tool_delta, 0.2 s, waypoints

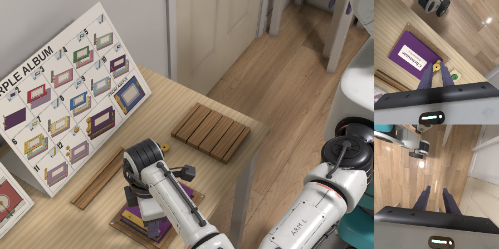R 442 927 1199, 0 100 0, -84 0 55, 42. L -78 1041 557, 0 100 0, 27 0 -96, 24. Base. Camera 1915, 0 77 63, 100 0 0

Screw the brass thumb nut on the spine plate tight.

R500500500 L499499500500500552490 B500500500
